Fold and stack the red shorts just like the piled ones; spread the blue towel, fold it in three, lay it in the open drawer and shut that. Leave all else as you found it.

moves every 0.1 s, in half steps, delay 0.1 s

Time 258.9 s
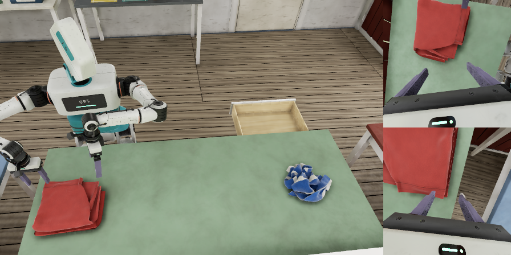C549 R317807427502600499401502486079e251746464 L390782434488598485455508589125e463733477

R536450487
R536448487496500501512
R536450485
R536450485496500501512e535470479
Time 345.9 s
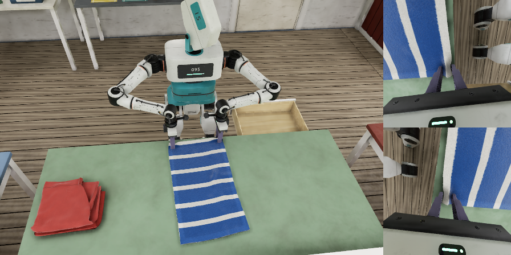C549 R476831502501600492514492401025e403756527 L544831514501600496482504598024e614760544

R499504496498500500495 L501502496498500498496
R499504494498500500500 L501502494
R499502496498500500496 L501502494498500500496
R501504494498500498500 L501502492498500500500
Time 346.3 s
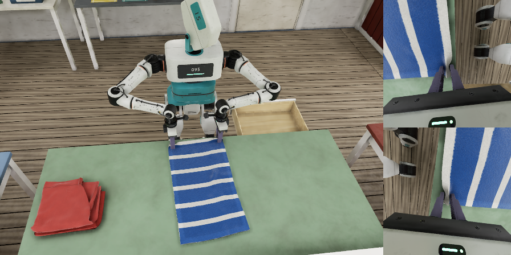C549 R476831501501600490514490401016e403756527 L544831513501600494482506598016e614760544

R501504496496500499496 L501502494498500498496
R499502494 L501502494498500498500
R499504496496500501497 L501502494496500501497
R499504494 L501502494496500501500
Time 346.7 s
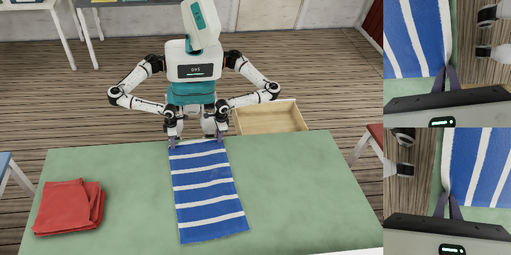C549 R476831500502599487514487402010e402756527 L545831512501600492482508598009e614760544

R499502496498500500497 L501502494496500499497
R499502494 L501502494
L501502496
L501502496
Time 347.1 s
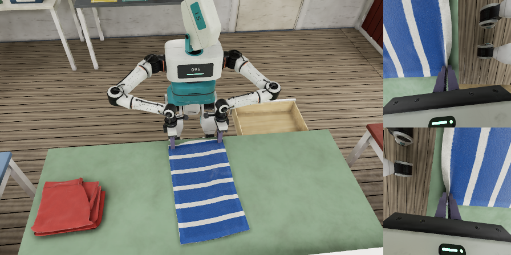C549 R476831499502599486514486402007e403756527 L545831511502599490482510598006e614760543

R500504498
L500502498500500500508
L500502498500500500490
hold
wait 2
